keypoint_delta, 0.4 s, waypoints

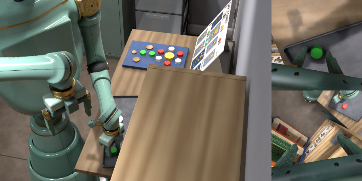R -215 870 770, 0 100 0, 80 0 61, 110. L -132 1327 1015, -1 100 0, 54 1 84, 51. Base. Camera 1348, -2 70 72, 100 3 0

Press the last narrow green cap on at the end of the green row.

R500500500 L500500501478500465521501532 B500500500
